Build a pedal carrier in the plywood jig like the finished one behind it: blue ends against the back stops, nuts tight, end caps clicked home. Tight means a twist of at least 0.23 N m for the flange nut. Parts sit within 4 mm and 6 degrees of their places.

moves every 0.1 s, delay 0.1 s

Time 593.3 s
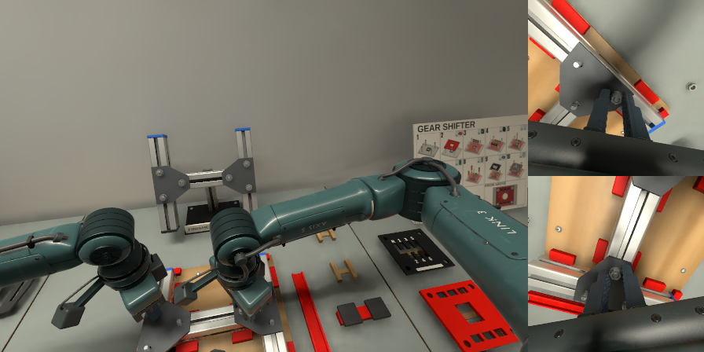C536 R487622302500600500425500566019e559560321 L444621301500600500425501566019e377561266

R500500500500439500500 L501500500500439500500e501506499
R500499500500439500500 L500500500500439500500
R500500500500439500500 L500500500500439500500
R500500500500440500500 L500500500500440500500e500506498
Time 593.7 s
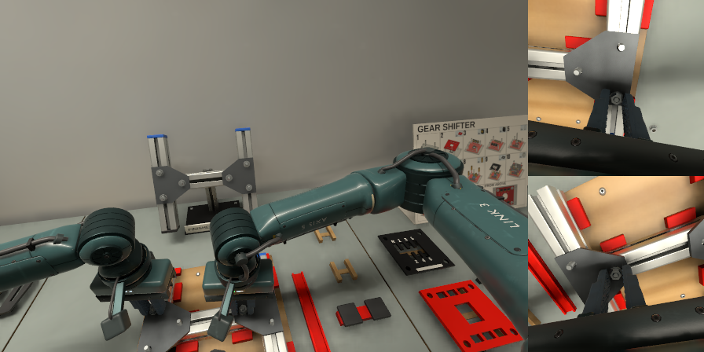C536 R487622302500600500401500484019e558556321 L444621301500600500401500485019e377564266

R500500500500439499500 L500500500500439500500
R500500500500439500500 L500500500500439500500
R500500500500443500481 L500500500500443500481
R500500500500464500500 L500500500500464500500
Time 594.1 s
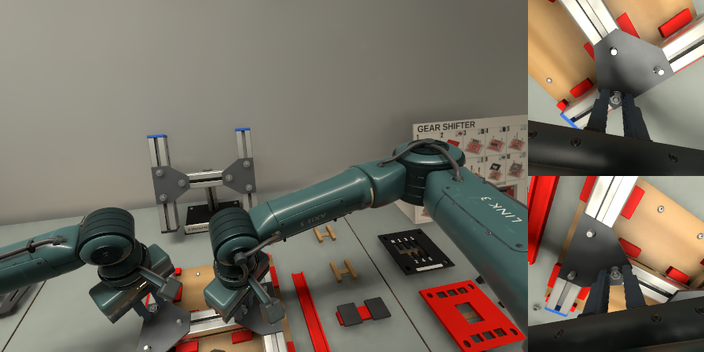C536 R487622302500600500449500414019e558553322 L444621301500600500448500414019e378567265

R500500500500486500500 L500500500500486500500
hold
R500500500500504500500 L500500500500504500500
R500499500500524500500e499499500 L500500500500524500500e499493502
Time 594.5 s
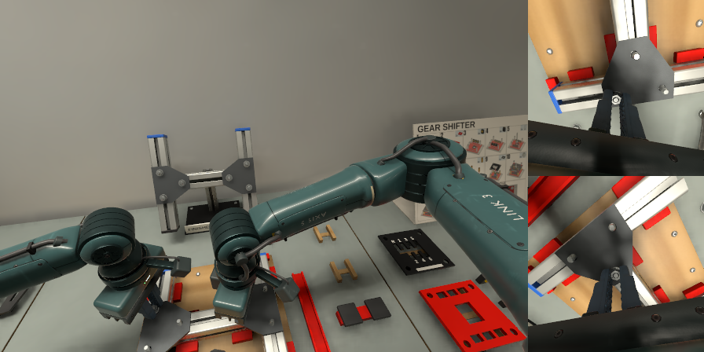C536 R487622302501600499479500402012e557552322 L444621301500600499479499402012e378569264

R500500500500546500500 L500500500500547500500
R500500500500559500500 L500500500500559500500
R500500500500561500500 L500501500500560500500
R499500500500561500500 L500501500500560500500
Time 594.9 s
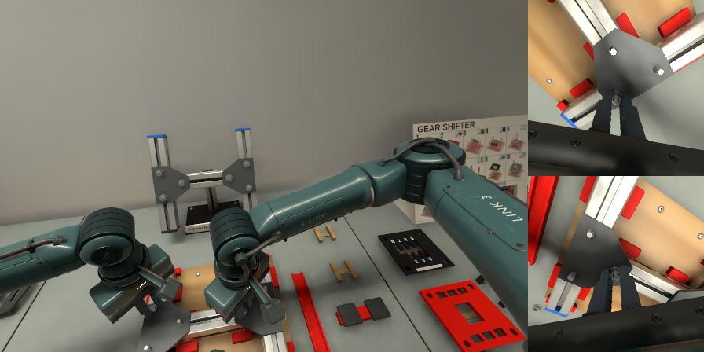C536 R487622302501600500431500428012e558553322 L444621301500600500431500428012e378566265

R499500500500560500500 L500501500500561500500e499490503
R500500500500560500500 L500501500500561500500
R500500500500561500500 L500501500500560500500
R500500500500561500500 L500501500500561500500
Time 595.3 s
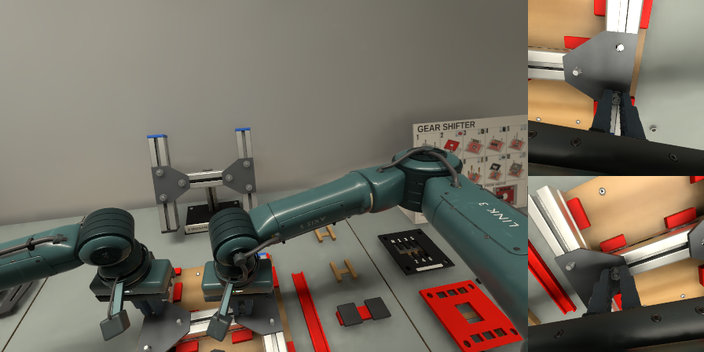C536 R487622302501600500400501506012e558556321 L444621301500600500400500507012e377563266

R500500500500561500500 L500501500500561500500
R500500500500561501500 L501501500500561500500
R500500500500561501500 L501501500500561500500e499492502
R500500500500561500500 L501500500500561500500
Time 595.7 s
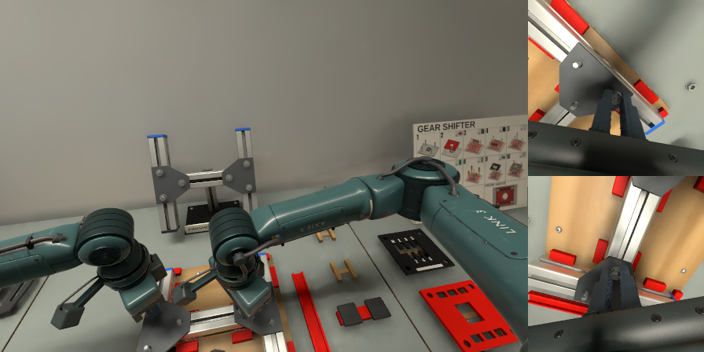C536 R487622302501600500441501581012e559561320 L444621301500600500441500581012e377561266

R500500500500561500500 L501500500500561500500
R500500500500561500500 L501501500500561500500
R500500501500560500500 L500501500500560500500
R500500501500561500500 L500500500500561500500e500492502
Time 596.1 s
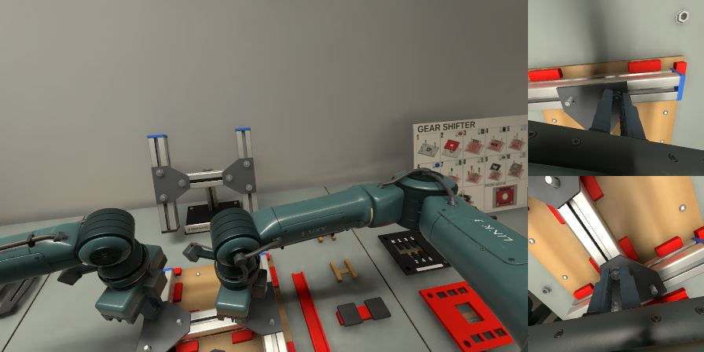C536 R487622301501600499524500597012e560565319 L444621301500600500524500597012e377558267

R500500501501561500500 L500500500500561500500
R500500501501561500500 L501501500500561500500
R499500501500560500500 L501501500500560500500
R499500501500560500500 L500501500500561500500e501494502
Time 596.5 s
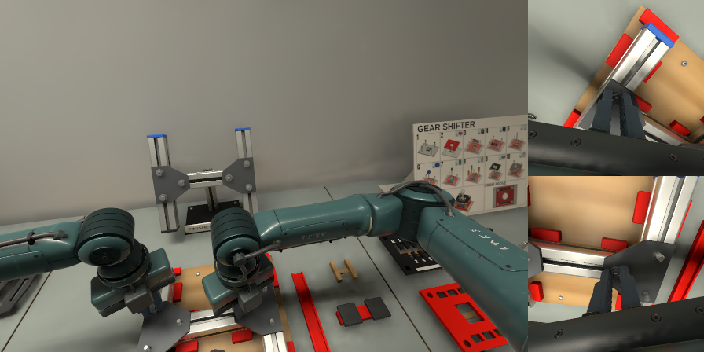C536 R487622302501600500590500544012e560571318 L444621301500600500590500544012e377555268

R499500501501561500500 L500500500500561500500
R500500501501561500500 L500500500500561500500
R500500501500557500500 L500501500500557500500
R500500501500536500500 L500501500500536500500
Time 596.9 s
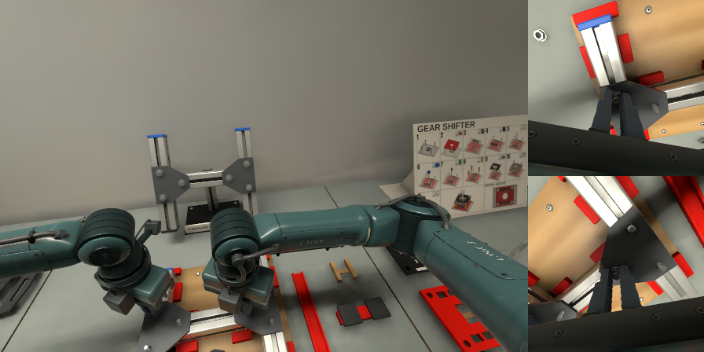C536 R487622301501600500592499460012e559577315 L444621301500600500591500459012e377553268

R500500501501514500500 L500500500499514500500
R500500500501503500500
L500501500500500500500
hold
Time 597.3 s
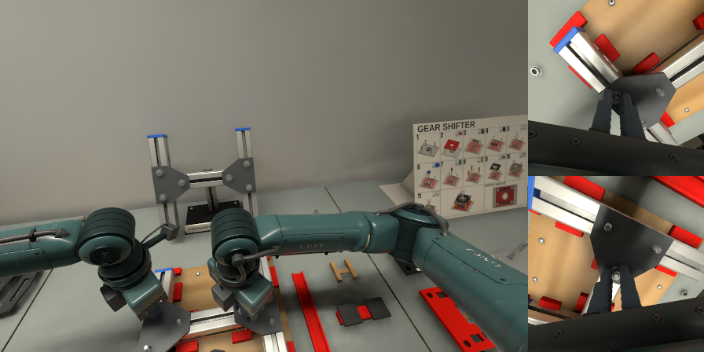C536 R487622301500600500574500432012e559579314 L444621301500600499574499432012e377553269

hold
R500500501500499500510 L500500500500500500510
R500500501500499500507 L500500500500500500507
hold
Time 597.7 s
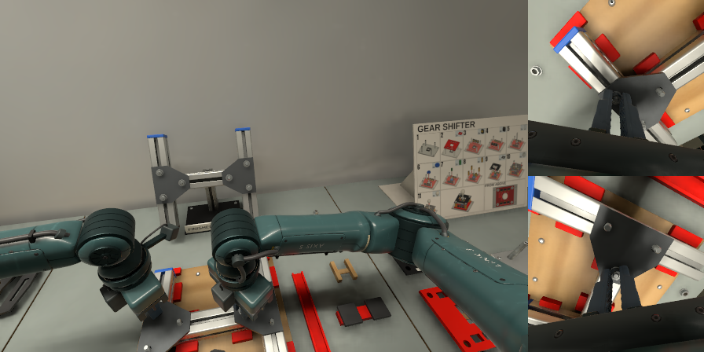C536 R487622302500600500574500433015e559579314 L444621301500600500574500432015e377553269

hold
R500500499500496500500 L500500500500496500500e499497500
R500500499500476500500 L500501500500476500500e501499501
R500500500500454500500 L500500500500454500500
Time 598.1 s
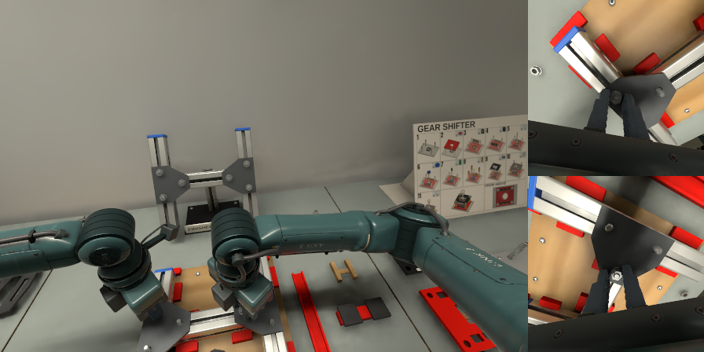C536 R487622302500600500575500434019e559579314 L444621301500600500575500434019e377552269

R500499500500442500500 L500500501500442500500
R500500500500440500500 L500500500500439500500
R500500500500440500500 L500500500500439500500
R500500500500439500500 L500500500500439500500e500504499
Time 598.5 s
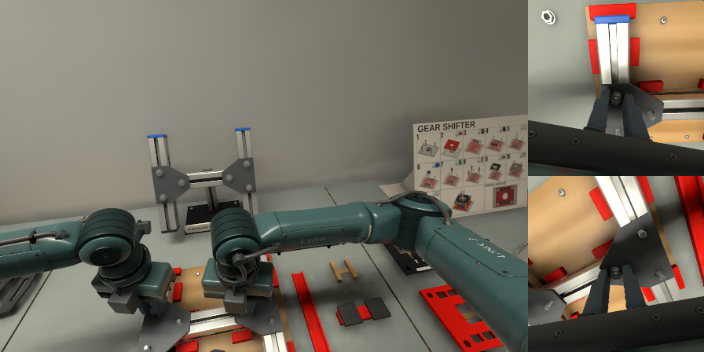C536 R487622301500600500600500502019e560574317 L444621301500600500600500502019e377554268

R500500500500439500500 L500500501500440500500
R500500500500439500500 L500500500500440500500
R500500500500439500500 L500500500500439500500
R500500500500439500500 L500500500500439500500e500504499
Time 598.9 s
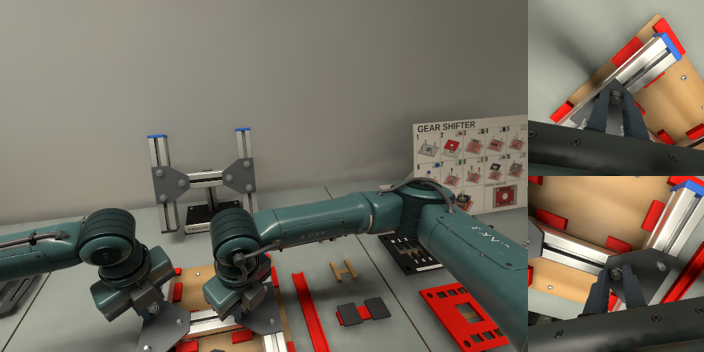C536 R487622302500600500562500578019e560568318 L444621301500600499563500578019e377557267

R500500500500439500500 L500500500500439500500
R500500500500440500500 L500500500500439500500
R500500500500440500500 L500500500500439500500
R500500500500440500500e499486503 L500500500500440500500
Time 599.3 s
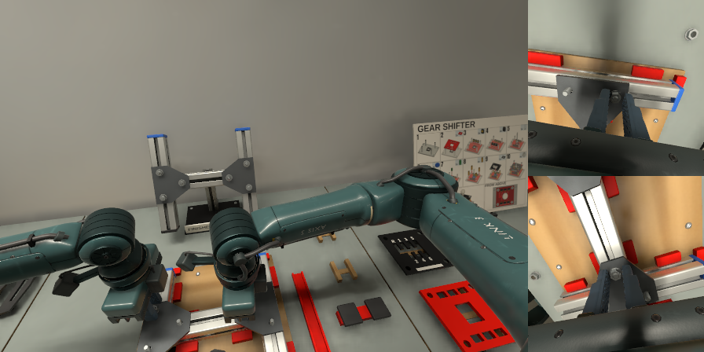C536 R487622302501600500491500600019e559563320 L444621301500600500491500600019e377559267

R500500500500439500500 L500500500500439500500
R500500500500439500500 L500500500500439500500
R500500500500439500500 L500501500500439500500e500505499
R500499500500439500500 L500500500500440500500
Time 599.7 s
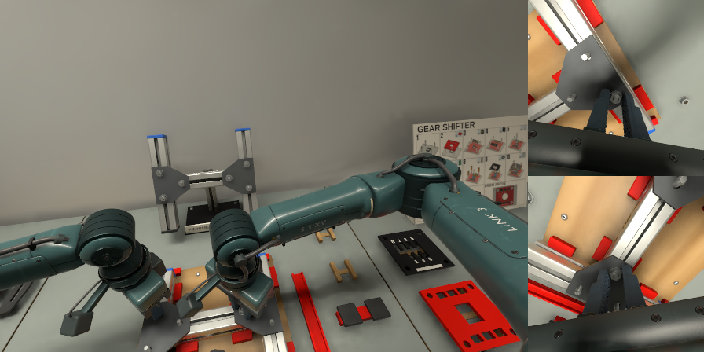C536 R487622302501600500418501557019e559558321 L444621301500600500418500557019e377563266

R500500500500439500500 L500500500500439500500
R500500500500439500500 L500500500500439500500
R500500500500440499500 L500500500500440500500
R500500500500440500500 L500500500500440500500e500505498
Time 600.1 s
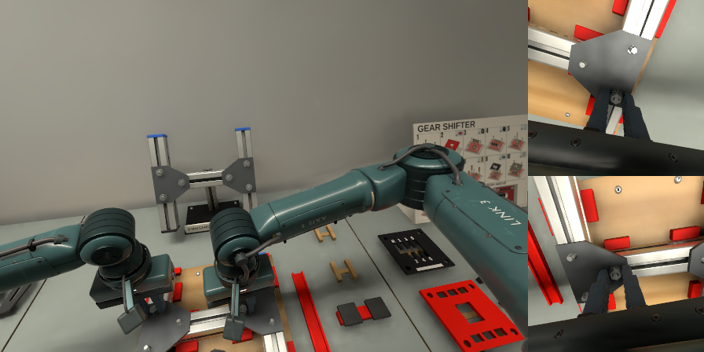C536 R487622302500600500407500463019e558554322 L444621301500600499407500463019e378565265

R500500500500439500500 L500500500500439500500
R501500500500443500481 L500500500500443500481
R500500500500464500500 L500500500500464500500
R500500500500486500500 L500500500500486500500
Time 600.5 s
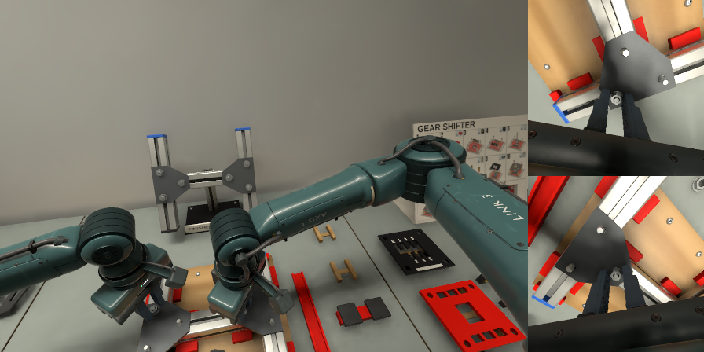C536 R487622302500600500458500409019e557551322 L444621301500600499458499409019e378568265

R500500500
R500500500500504500500 L500500500501504500500
R500500500500524500500 L500500500501524500500
R500500500500546500500 L500500500500546500500e498491502
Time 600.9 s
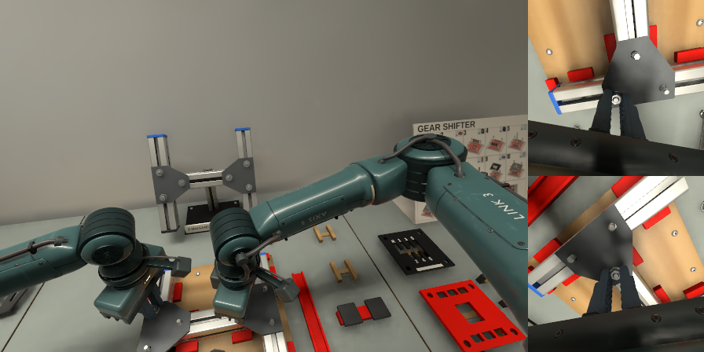C536 R487622302500600500477500403012e557551322 L444621301500600500477500403012e378569264

R500500500500558500500 L500500500499558500500
R500500500500560500500 L500500500500560500500
R500500500499561500500 L500501500500561500500
R500500500499561500500 L500501500500561500500
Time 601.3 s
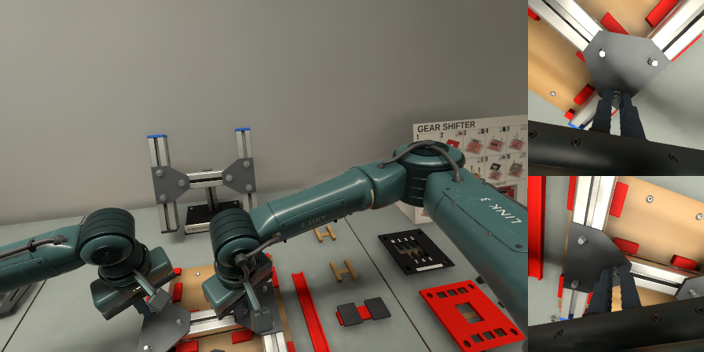C536 R487622302501600500417501444012e558554322 L444621301500600500417500444012e377565265

R500500500500561501500 L500501500500561500500e500491503
R499500500500561500500 L500500500500561500500
R499500500500561500500e501507499 L500500500500561500500
R499500500500561501500 L500501500500561500500
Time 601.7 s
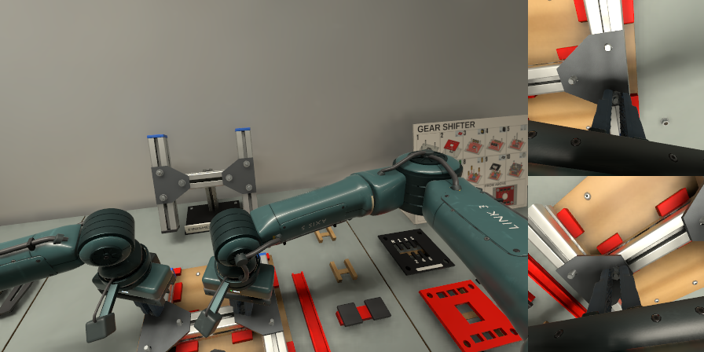C536 R487622302501600500404501528012e558558321 L444621301500600500404500528012e377562266

R500500500501561501500 L500501500500561500500
R500500500500561500500 L501501500500561500500
R500500500500561500500 L500500500500561500500e501492503
R500500501500561500500 L500500500500561500500
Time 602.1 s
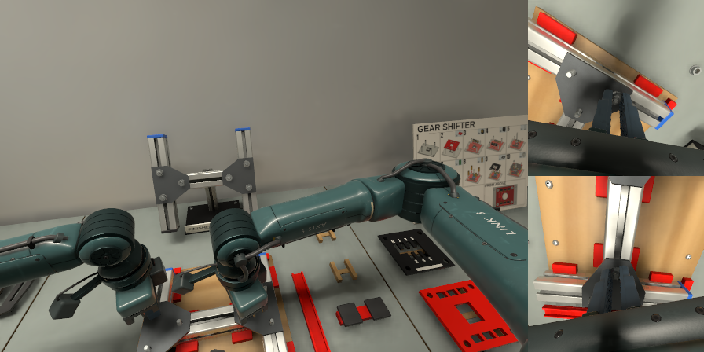C536 R487622302501600500460501592012e559562320 L444621301500600500460500592012e377560267

R500500501500561500500 L500500500500561500500
R500500501500561500500 L501501500500560500500
R500500501501561500500 L501501500500561500500e499491502
R500500501501560500500 L501501500500561500500
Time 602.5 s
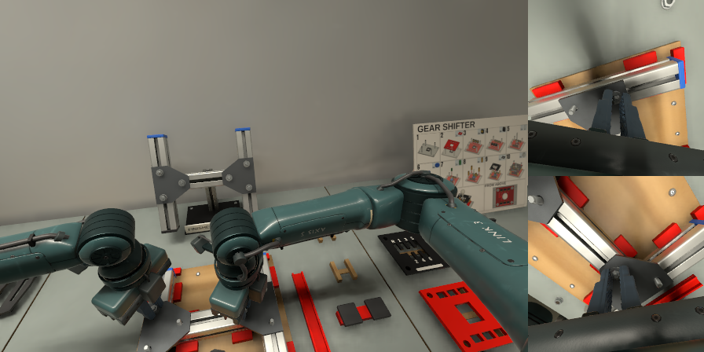C536 R487622301501600499544501590012e560567319 L444621301500600500544500590012e377558267

R500500501501560500500 L500500500500561500500
R500500501501561500500 L500500500500561500500
R500500501500561500500 L500501500500561500500
R500500501500561500500 L500501500500561500500
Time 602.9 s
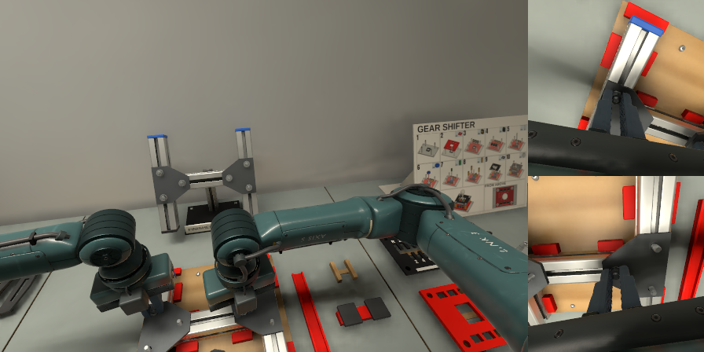C536 R487622301500600499594500535012e560572317 L444622301500600500594500534012e377555268

R500500501500561499500 L500501500500560500500
R500500501500556499500 L500501500500556500500e501494502
R500500501500537500500 L500500500500537500500
hold
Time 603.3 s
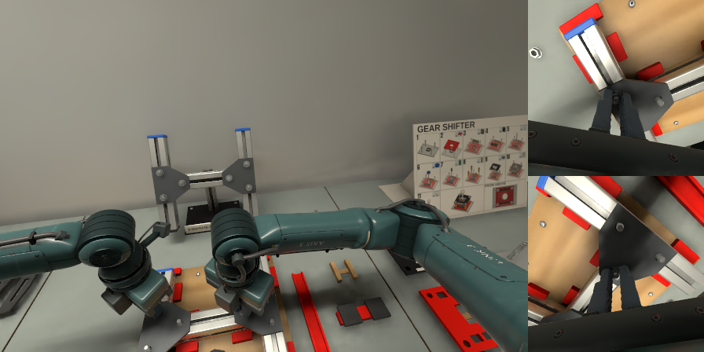C536 R487622302501600499582499443012e560578315 L444622301500600500582500442012e377553269

hold
L500501500499500500500
hold
L500500500500500500500
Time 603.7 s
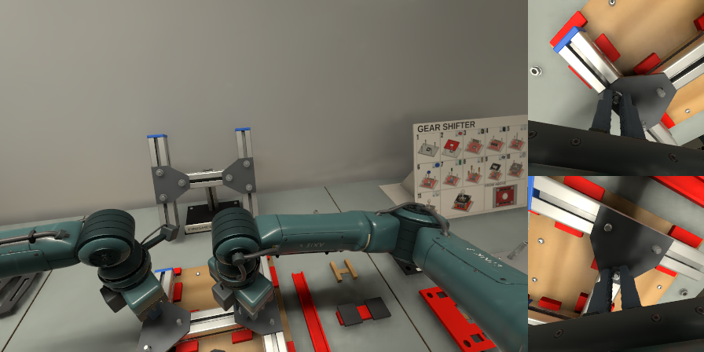C536 R487622302500600499574499433012e560579314 L444621301500600500574500433012e377552269

hold
R500500500501500500510 L500501500500500500510
R500500500501500500507 L500501500500500500507
L500500501
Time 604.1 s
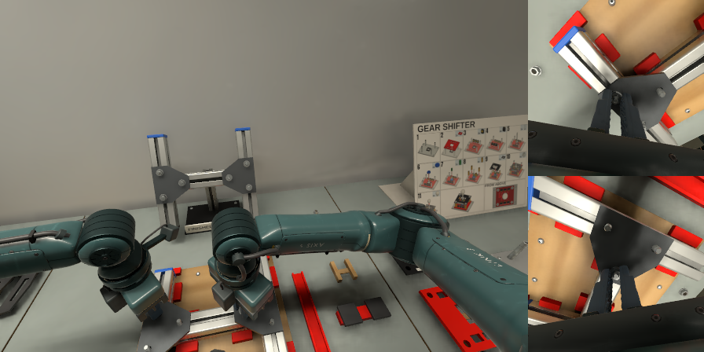C536 R487622302500600499574499432012e560579314 L444622301500600500574500432018e377552269

hold
R500500500500495500500 L500500500500496500500
R500500500500475500500 L500500500500476500500
R500500500500454500500 L500500500500454500500
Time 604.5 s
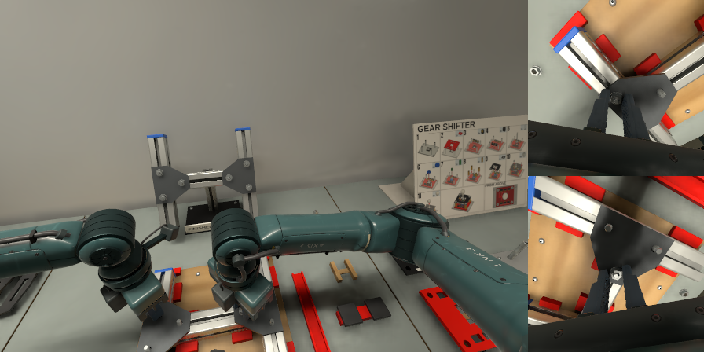C536 R487622302500600500574500433019e560579314 L444622301500600500574500433019e377552269

R500500500500442499500 L500500500500442500500e500504499
R500500500500440500500 L500500500500440500500
R500500500500439500500 L500500500500439500500
R500500500500439500500 L500500500500439500500
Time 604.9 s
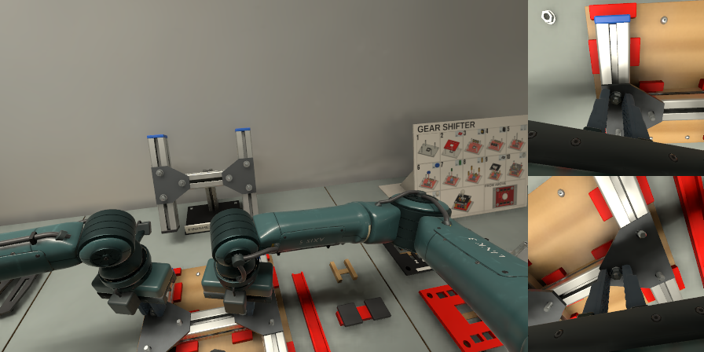C536 R487622302501600500600499492019e560573317 L444622301500600500600500491019e377554268

R500500500500439500500 L500500500500439500500e500504499
R500500500500440500500 L500500500500440500500
R500500500500439500500 L500500500500439500500
R500500499500439500500 L500500500500439500500
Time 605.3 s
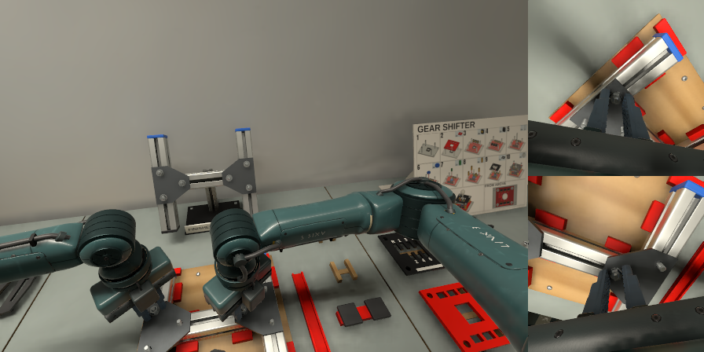C536 R487622302501600500570500571019e560568319 L444622301500600500571500571019e377557268

R500500500500439500500 L500500500500439500500
R500500500500440500500 L500500500500440500500e500504499
R500500500500440500500 L500500500500440500500
R500500500500439500500 L500500500500439500500
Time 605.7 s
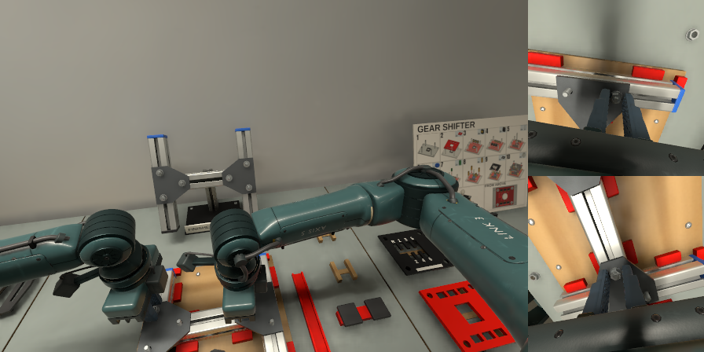C536 R487622302501600500491500600019e559563320 L444622301500600500491500600019e377560267

R500500500500439500500 L500500500500439500500
R500500500500439500500 L500500500500439500500e501505499
R500500500500439500500 L500500500500439500500
R500500500500440500500 L500500500500440500500
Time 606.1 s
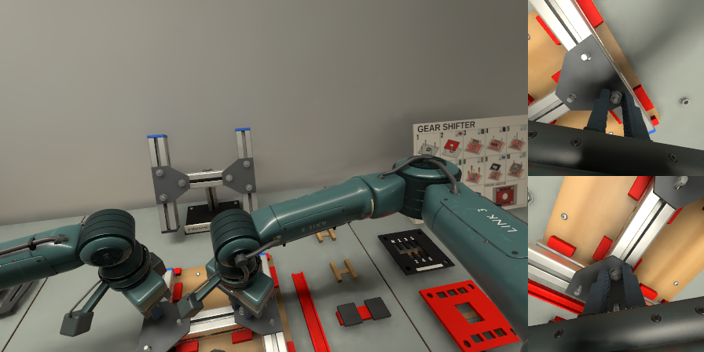C536 R487622302500600500418500557019e559559321 L444622301500600500418500557019e377562266

R500500500500440499500 L500500500500440500500
R500500500500439499500 L500500500500439500500
R500500500500439500500 L500500500500439500500e500505498
R500500500500439500500 L500501500500439500500
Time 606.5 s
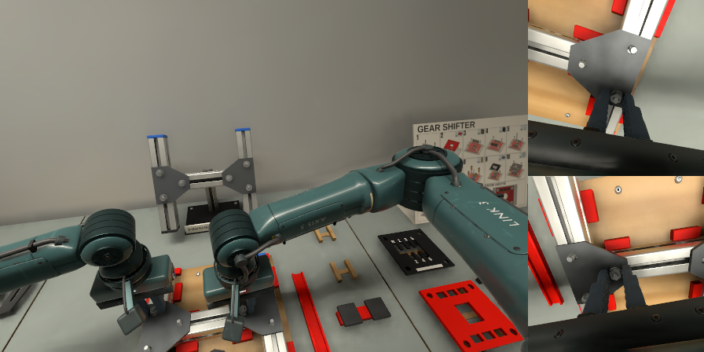C536 R487622302501600500407501463019e558555322 L444622301500600500407500464019e378566265

R500500500500439500500 L500500500500439500500
R500500500500443500481 L500500500500443500481
R500500500500464500500 L500500500501464500500
R500500500500486500500 L500500500500486500500
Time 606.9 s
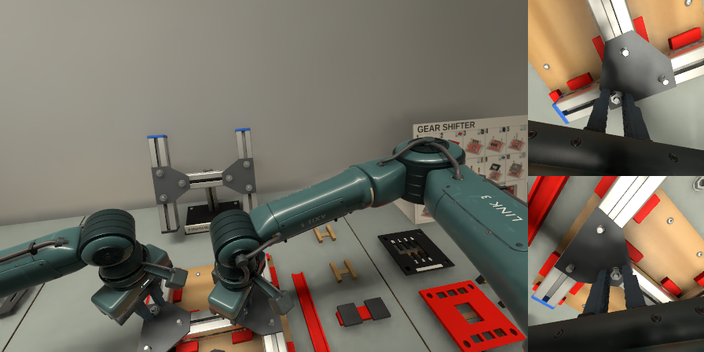C536 R487622302500600500466500406015e557552322 L444622301500600499466499406019e378569264

R500500500 L500500500500498500500
R500500500500504500500 L500500500500504500500
R500500500500524500500e499499500 L500500500500524500500e499494502
R500500500500546500500 L500500500500546500500
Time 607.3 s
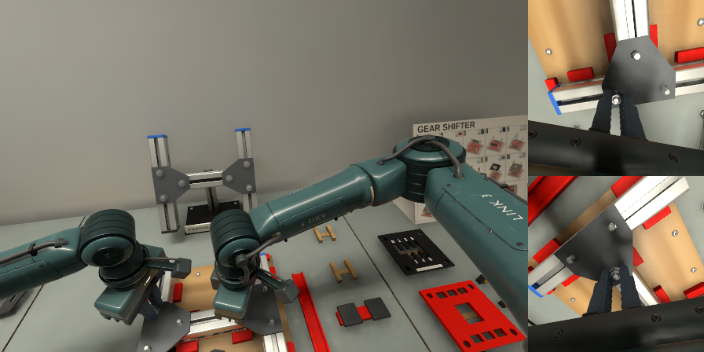C536 R487622302500600500477500403012e557551322 L444622301500600499477500403012e378569264

R500500500500558500500 L500500500500558500500
R500500500500561500500 L500500500500561500500
R500500500500561500500 L500500500500561500500e499491503
R500500500500561500500 L500500500500561500500
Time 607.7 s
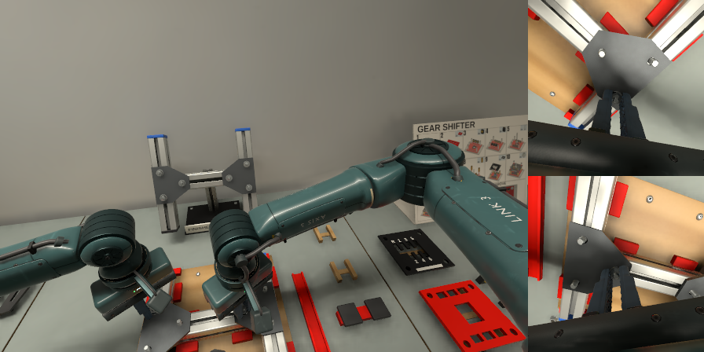C536 R487622302501600500417501444012e557553322 L444622301500600500417500444012e378566265

R500500500500561501500 L500500500500561500500
R500500500500561501500 L500500500500561500500
R500500500500561501500 L500500500500561500500e500491503
R499500500500561500500 L500500500500561500500
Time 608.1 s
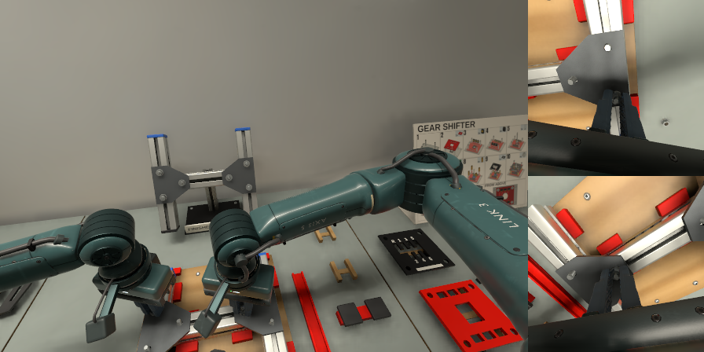C536 R487622302501600500404501528012e558557321 L444622301500600500404500528012e377563266

R499500500500561500500 L500500500500561500500
R499500500500561501500 L500500500500561500500
R500500501500560501500 L500500500500560500500
R500500501500561500500 L500500500500561500500e501492503
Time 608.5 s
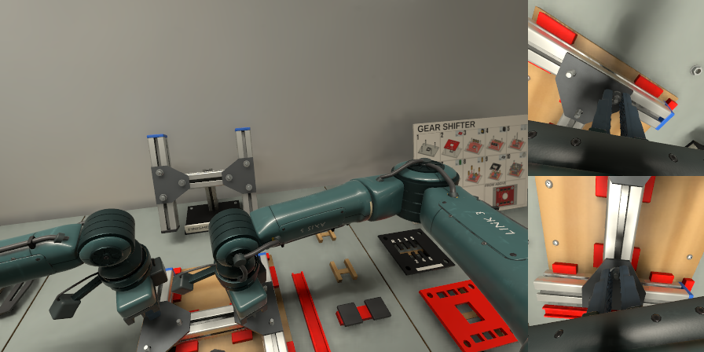C536 R487622301501600500450501587012e559561320 L444622301500600500450501587012e377560267

R500500501500561500500 L500500500500561500500
R500500501501560500500 L500500500500560500500
R500500501501561500500 L500500500500561500500
R499500500501561500500 L500500500500561500500e500493502
